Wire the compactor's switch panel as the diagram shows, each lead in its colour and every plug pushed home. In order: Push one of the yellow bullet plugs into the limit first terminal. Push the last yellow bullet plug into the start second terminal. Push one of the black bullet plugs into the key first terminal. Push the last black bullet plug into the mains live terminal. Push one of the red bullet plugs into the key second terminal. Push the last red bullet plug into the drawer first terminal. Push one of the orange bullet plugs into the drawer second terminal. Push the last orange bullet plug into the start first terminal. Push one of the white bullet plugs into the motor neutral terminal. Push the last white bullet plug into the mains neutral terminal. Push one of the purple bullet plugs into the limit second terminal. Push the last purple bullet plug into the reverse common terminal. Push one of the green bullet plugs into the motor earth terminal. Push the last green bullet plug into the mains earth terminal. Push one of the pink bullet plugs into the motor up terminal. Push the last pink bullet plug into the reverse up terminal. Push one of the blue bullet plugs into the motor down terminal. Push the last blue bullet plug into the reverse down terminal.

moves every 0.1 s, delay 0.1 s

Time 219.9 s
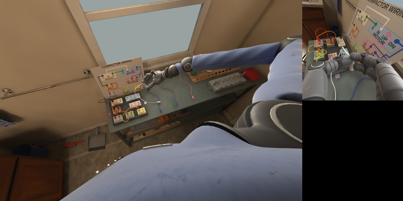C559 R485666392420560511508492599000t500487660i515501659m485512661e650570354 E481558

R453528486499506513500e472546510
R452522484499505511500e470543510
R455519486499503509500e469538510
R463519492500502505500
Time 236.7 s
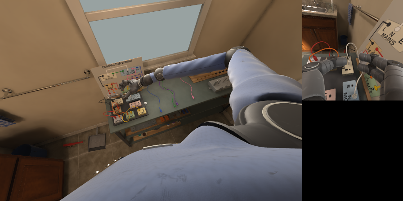C559 R440677381413549494486488598028t500474659i515525660m485524660e614594373 E481558

R555492517520487485500e525453500
R556493517520485484500e523456498
R556494517520484483500e519457498
R555495517519483482500e516460498
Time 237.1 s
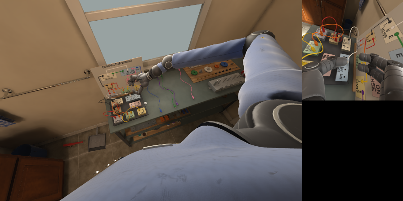C559 R464674388427568496464465586028t500474659i515525660m485524660e625575372 E481558

R553495519517483482500e510464499
R551497521516482482500e506469500
R546502527515481482500e496474505
R539507534513481482500e487478510
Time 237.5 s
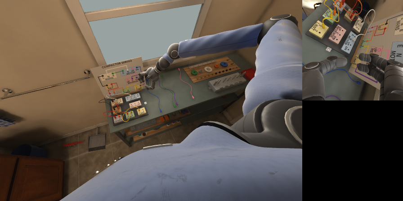C559 R487674397445584500435458563028t500474659i515525660m485524660e631560371 E481558

R532512542512482483500e478481515
R527517547511482483500e470486519
R524520549509481483500
R523518550508481483500
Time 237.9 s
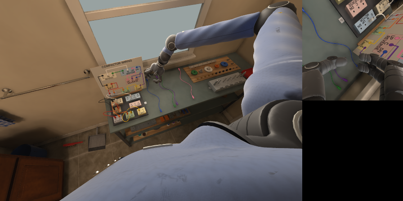C559 R501679416466594503413467536028t500474659i515525660m485524660e624551376 E481558

R524518550508481482500e454488523
R523519549507481483500e452490522
R520520545506483484500e453498520
R517524540505485486500e454504517
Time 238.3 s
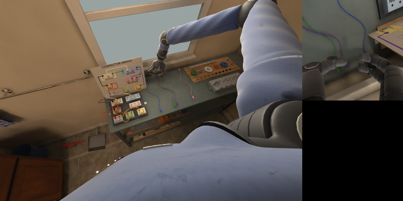C559 R512689437487599505401486507028t500474659i515525660m485524660e607547384 E481558

R511527531503489490500
R504531521502493493500
R500532512
R496529506
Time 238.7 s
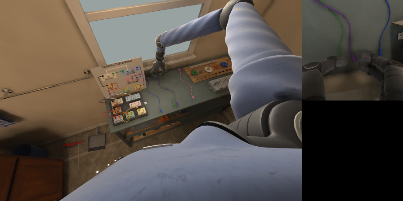C559 R516702449499600507400499492028t500474659i515525660m485524660e592551389 E481558

R496522504
R497514502
R498506500
hold
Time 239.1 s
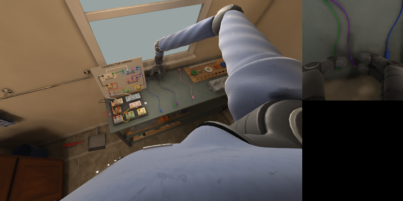C559 R515711450499600508400499492028t500474659i515525660m485524660e587558390 E481558

R499499499
hold
hold
R500503501500499499500
R501507502e490507502
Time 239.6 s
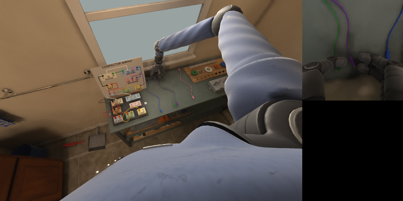C559 R515711451499600509400499492028t500474659i515525660m485524660e587559390 E481558

R501510501e489507502
R500509500e492509501
R500505499
hold
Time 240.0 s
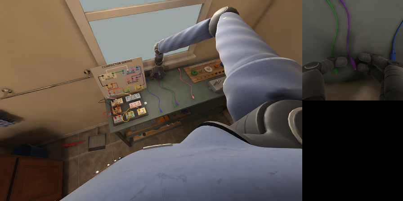C559 R516716452499600509400500491028t500474659i515525660m485524660e584560391 E481558

hold
hold
hold
R499500498500497500500t500505500i500495500m500495500
R499501498500493500500e502510498
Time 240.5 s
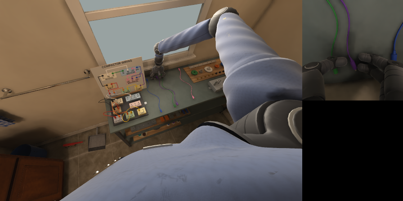C559 R516716452499600509400500492028t500474659i515525660m485524660e584561391 E481558

R500500498500491500500i500495500m500495500e504513498
R501500499500491500500t500503500i500495500m500495500
R500499499500491500500i500495500m500495500
R500499499500491500500t500503500i500495500m500495500
